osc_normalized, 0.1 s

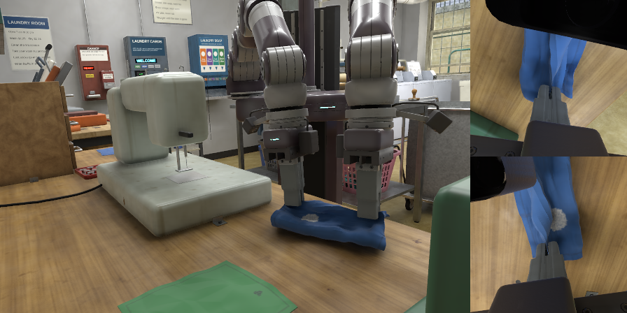R 596 20 831, 8 7 -99, 94 -34 5, 2. L 639 137 832, 12 0 -99, -93 34 -11, 2. Camera 1152 81 1029, -94 -28 -21, -27 96 -6

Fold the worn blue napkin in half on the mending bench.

[-0.029, 0.026, -0.025, 0.000, 0.000, 0.028, 0.93, -0.039, -0.008, -0.018, -0.049, -0.009, 0.014, 0.91]
